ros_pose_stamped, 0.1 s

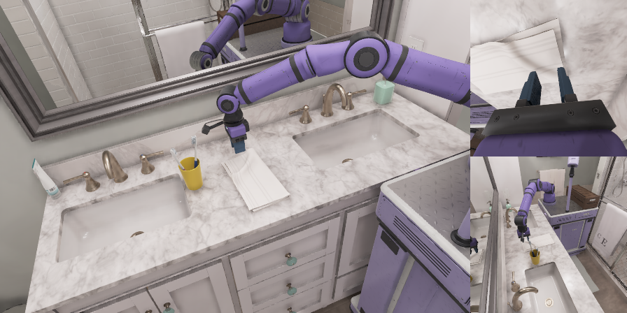R 686 622 990, -4 -1 -100, 100 -3 -4, 32. Camera -181 852 1669, 76 -19 -63, -33 -94 -12
pose: {position: {x: 0.6857, y: 0.6216, z: 0.9900}, orientation: {x: -0.719, y: -0.695, z: 0.020, w: 0.009}}
gripper: {position: 0.0316}

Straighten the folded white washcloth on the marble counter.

pose: {position: {x: 0.6949, y: 0.6368, z: 0.9703}, orientation: {x: -0.678, y: -0.735, z: 0.017, w: 0.010}}
